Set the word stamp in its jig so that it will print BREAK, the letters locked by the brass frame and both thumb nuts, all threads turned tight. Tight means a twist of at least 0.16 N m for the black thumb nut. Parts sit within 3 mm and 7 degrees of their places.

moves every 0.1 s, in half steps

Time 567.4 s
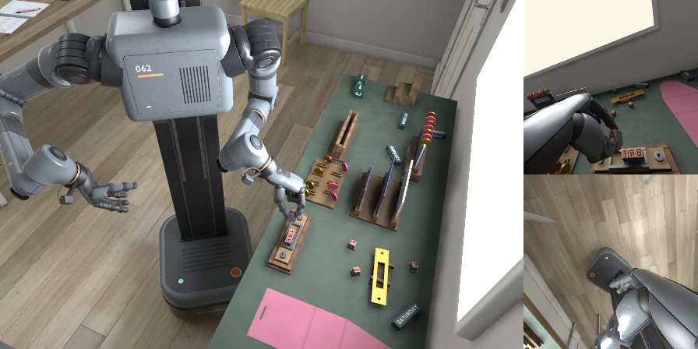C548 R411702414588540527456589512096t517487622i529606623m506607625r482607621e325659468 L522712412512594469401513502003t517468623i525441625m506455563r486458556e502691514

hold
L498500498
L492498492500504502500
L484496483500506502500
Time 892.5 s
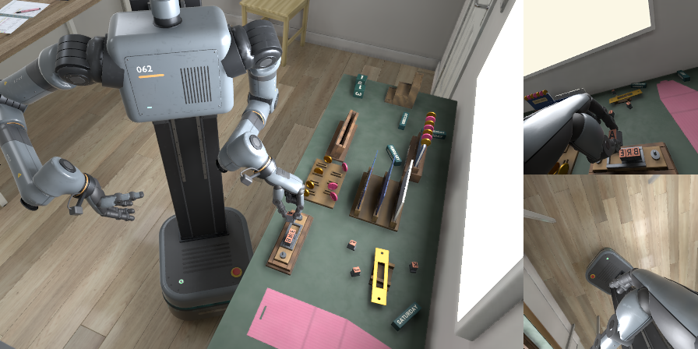C548 R414710413587540528456589511096t517487622i529606623m506607625r482607621e326661464 L521711410510594469401512504003t516468623i525441625m506455563r486458556e502692512

L481504480498508500500
L489502488
L497500497
hold
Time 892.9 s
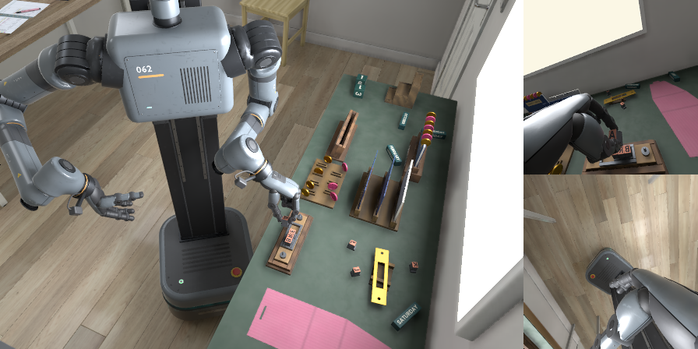C548 R414710413587540528456589511096t517487622i529606623m506607625r482607621e326661464 L518712407509594468401512508003t516468623i525441625m506455563r486458556e502693510

hold
B500500502
B500500512
B500500529
R502500500 L502500502 B500500546
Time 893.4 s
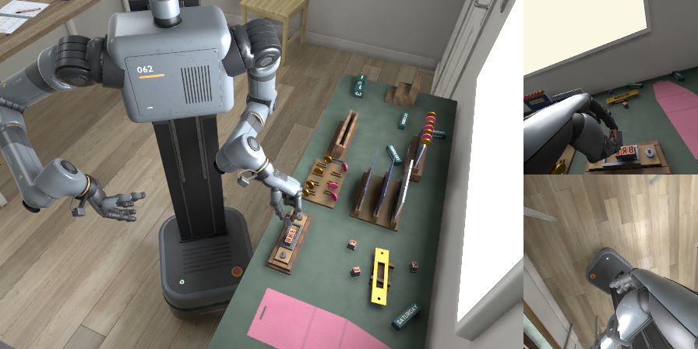C548 R416710412586540531456589510096t517487622i529606623m506607625r482607621e327661460 L521712410510594468401512504003t516468623i525441625m506455563r486458556e501693513

B500500552
B500500547
B500500531
B500500512
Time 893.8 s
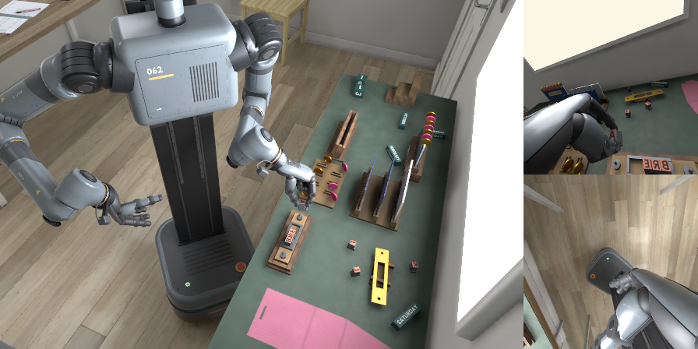C548 R427710409581540543455589503096t517487622i529606623m506607625r482607621e331661445 L531712422514594470401512490003t516468623i525441625m506455563r486458556e496693521

L498498498
hold
hold
hold
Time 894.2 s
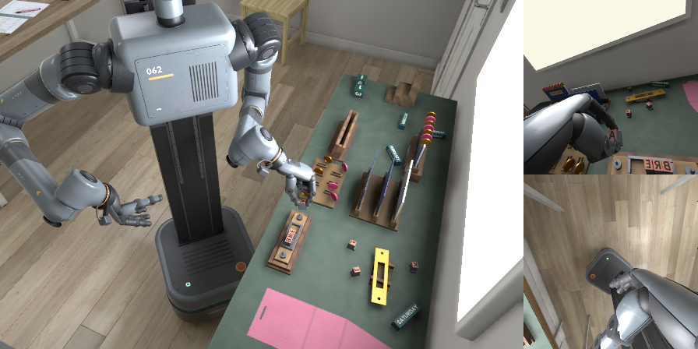C548 R427710409581540543455589503096t517487622i529606623m506607625r482607621e331661445 L530712422515594470401512490003t516468623i525441625m506455563r486458556e496693521

hold
hold
L507498511500496500500
L513496520502494502500
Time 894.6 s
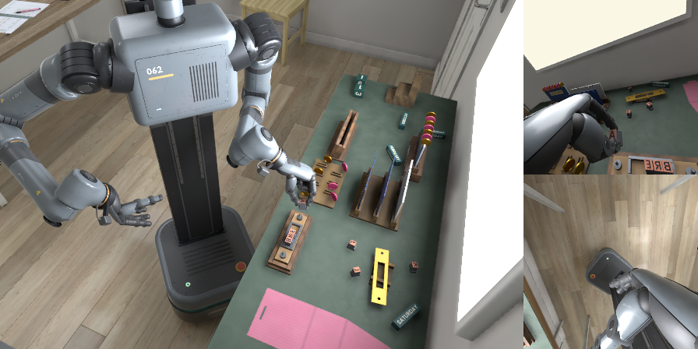C548 R427710409581540543455589504096t517487622i529606623m506607625r482607621e331661445 L531711423515594470401512489003t516468623i525441625m506455563r486458556e496693521

L516500525502494500500
L514504524500494498500
L507502515500494498500
hold
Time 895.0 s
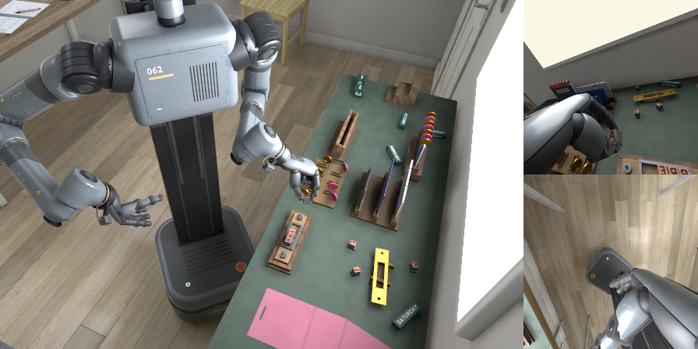C548 R427710409581540543455589503096t517487622i529606623m506607625r482607621e331661445 L534712427517594471402513485003t516468623i525441625m506455563r486458556e495691524

L500500500500500500500
hold
B500500499
B500500488
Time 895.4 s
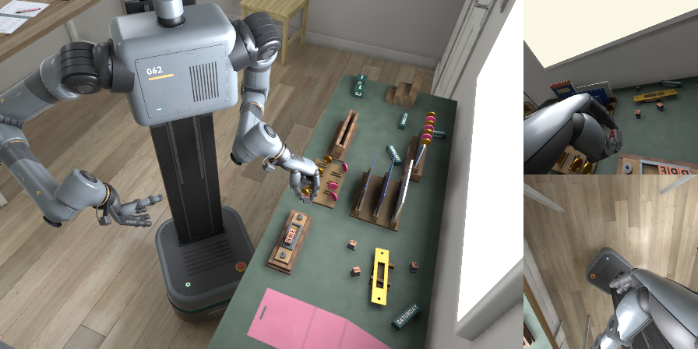C548 R427710409581540543455589503096t517487622i529606623m506607625r482607621e331661445 L534712427517594471402513485003t516468623i525441625m506455563r486458556e495691524

B500500471
R498500500 L500500498 B500500453
B500500447
L498498498 B500500452
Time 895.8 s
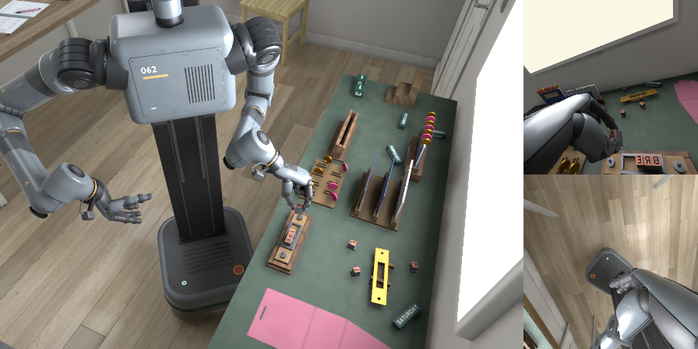C548 R418710411586540533455589509096t517487622i529606623m506607625r482607621e327661458 L526712416513594469401513497003t516468623i525441625m506455563r486458556e499691517

B500500468
hold
L504502501
hold
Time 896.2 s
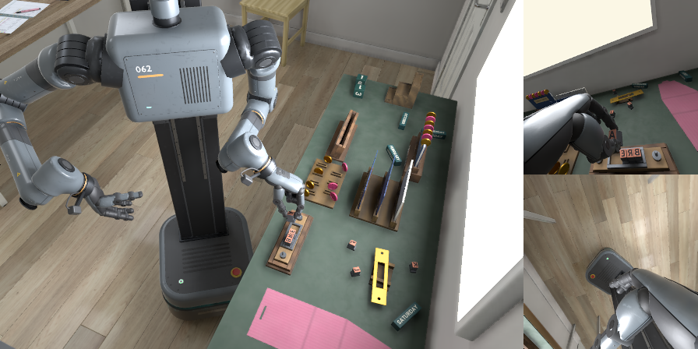C548 R413710413588540527456589511096t517487622i529606623m506607625r482607621e326661465 L522712412511594469401513502003t516468623i525441625m506455563r486458556e501691514

hold
R500500500
hold
hold
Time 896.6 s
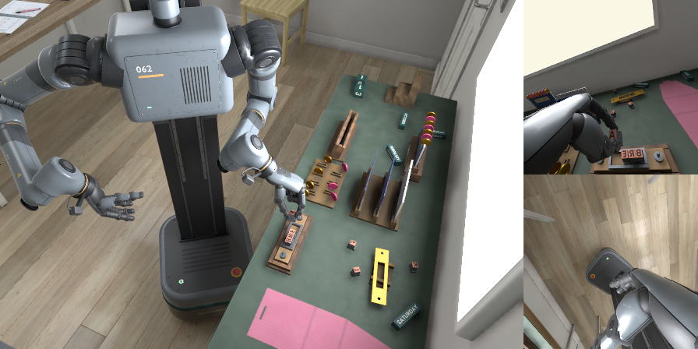C548 R414710413587540528456589511096t517487622i529606623m506607625r482607621e326661464 L522712412511594469401513502003t516468623i525441625m506455563r486458556e501691514

L500500498t505484495
L492498492500504502500
L484496483500506502500
L481498480500508500500
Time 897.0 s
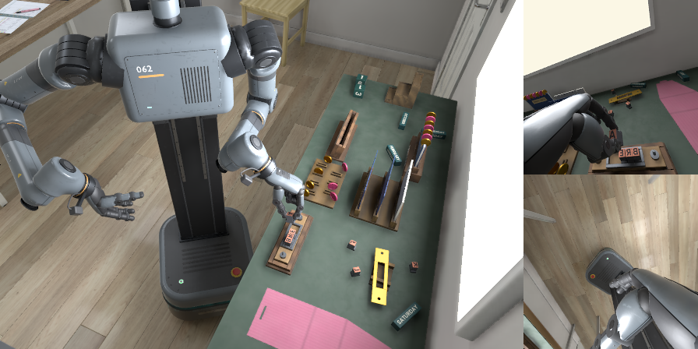C548 R414710413587540528456589511096t517487622i529606623m506607625r482607621e326661464 L521711410510594469401512504004t517468624i525441625m506455563r486458556e501692512

L481502482500508500500
L489504488
hold
L500500500
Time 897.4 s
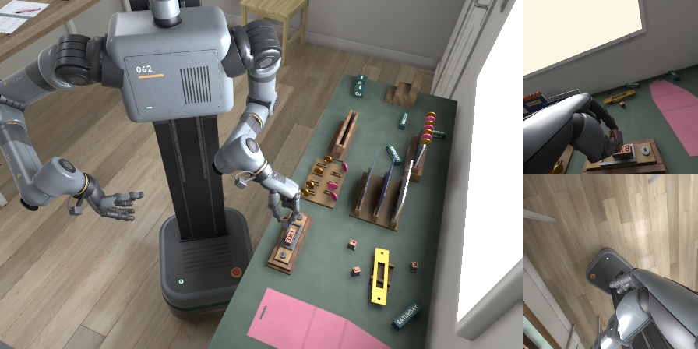C548 R414710413587540528456589511096t517487622i529606623m506607625r482607621e326661464 L518712407509594468401512508004t517468624i525441625m506455563r486458556e501693510

hold
B500500502
B500500512
B500500529
R502500500 B500500546
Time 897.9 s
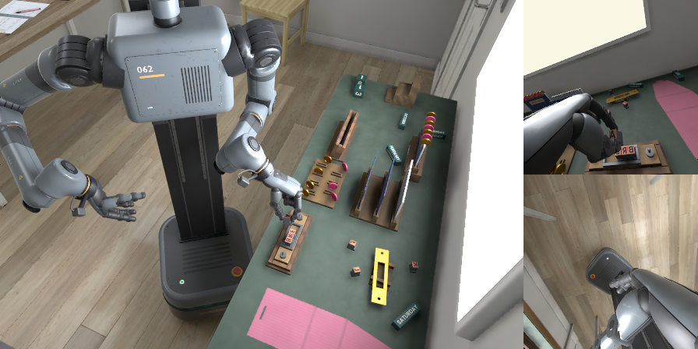C548 R416710412586540531456589510096t517487622i529606623m506607625r482607621e327661460 L521712410510594469401512504004t517468624i525441625m506455563r486458556e500693512

L502500502 B500500552
B500500547
B500500532
hold
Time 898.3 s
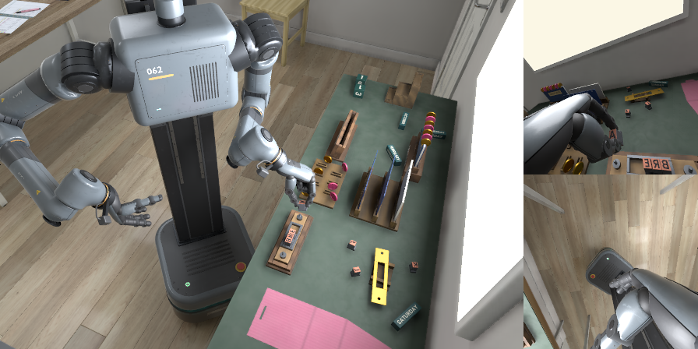C548 R427710409581540543455589503096t517487622i529606623m506607625r482607621e331661444 L531712422514594470401512490004t517468624i525441625m506455563r486458556e495693521

L498498498
hold
hold
Lt503484495
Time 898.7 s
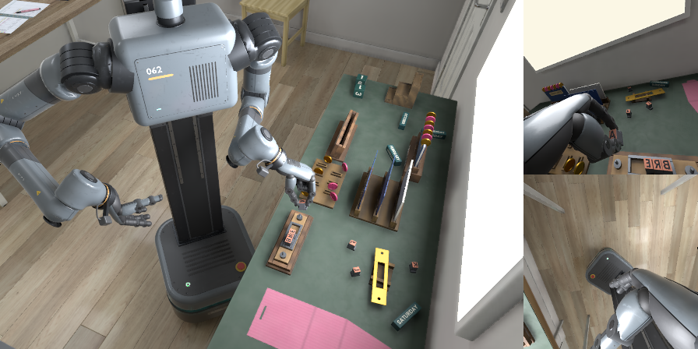C548 R427710409581540543455589504096t517487622i529606623m506607625r482607621e331661445 L530712422514594470401512491004t517468624i525441625m506455563r486458556e495693520

hold
hold
L500500502
L507498511500496500500
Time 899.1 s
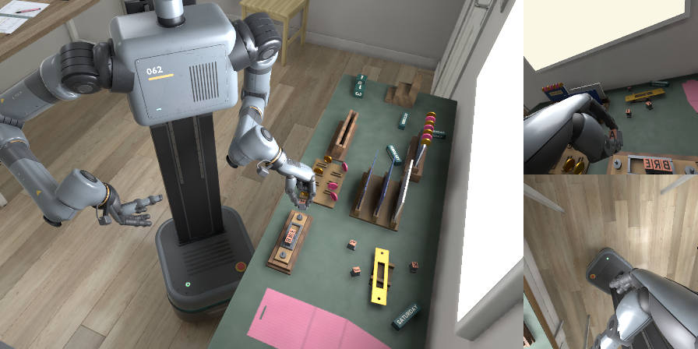C548 R427710409581540542455589504096t517487622i529606623m506607625r482607621e331661445 L530712422514594470401512491003t517468624i525441625m506455563r486458556e495693520

L513496520500494500500
L516500523500492500500
L514504524500492498500
L509502514
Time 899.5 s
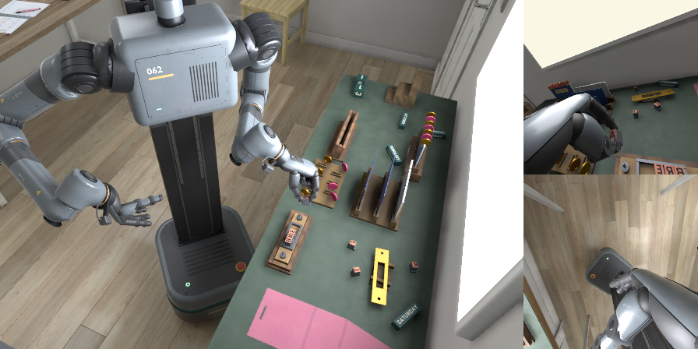C548 R427710409581540543455589504096t517487622i529606623m506607625r482607621e331661445 L533712427516594471402512485003t517468624i525441625m506455563r486458556e494692524

L503500505
hold
hold
B500500498
B500500488
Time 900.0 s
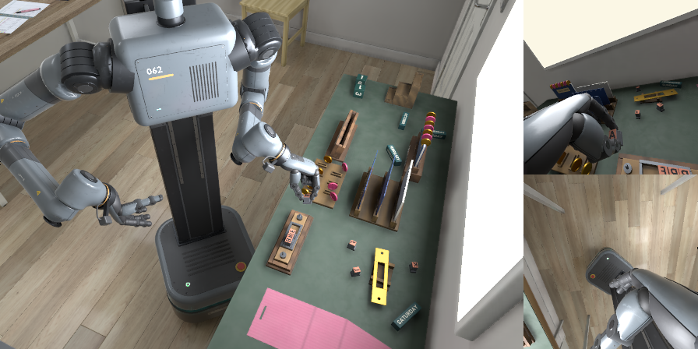C548 R427710409581540542455589504096t517487622i529606623m506607625r482607621e331661445 L534712427517594471402513485003t517468624i525441625m506455563r486458556e494691524

B500500471
R498500500 L500500498 B500500454
L498498498 B500500447
B500500453
